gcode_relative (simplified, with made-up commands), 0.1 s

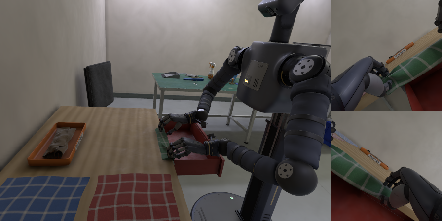R 457 -144 804, 64 6 -76, 76 7 65, 28, tips 15 26 124, 21 68 125, 4 70 125, -13 66 121, -28 67 109. L 457 74 806, 71 -8 -70, -69 8 -72, 12, tips 16 -37 121, 21 -61 124, 4 -68 124, -12 -65 122, -28 -66 109. Base. Camera 650 769 1279, -19 -91 -36, -98 17 9

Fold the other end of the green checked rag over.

T1 G91 G1 X0.0 Y0.0 Z0.0 A0.0 B0.0 C0.0 S29.4
T2 G91 G1 X0.0 Y0.0 Z0.0 A0.0 B0.0 C0.0 S6.3
T2 M100 (index) 0.0 1.4 -0.1
T2 M100 (little) -0.1 1.5 0.0
